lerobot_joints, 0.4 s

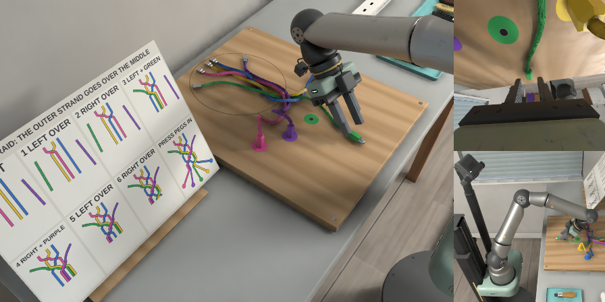R joints -51 33 -54 92 29 111 1, 410 145 37, -65 11 -75, -17 -99 0, 34. Torso joints 315. Camera 184 870 751, 41 -52 -75, -79 -61 0
{"j1.pos": -50.6, "j2.pos": 33.2, "j3.pos": -53.6, "j4.pos": 92.1, "j5.pos": 28.8, "j6.pos": 110.6, "j7.pos": 1.1, "grip.pos": 31, "t1.pos": 315.1}

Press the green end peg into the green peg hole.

{"j1.pos": -49.6, "j2.pos": 34.8, "j3.pos": -52.5, "j4.pos": 93.5, "j5.pos": 29.5, "j6.pos": 109.0, "j7.pos": 0.1, "grip.pos": 31, "t1.pos": 315.2}
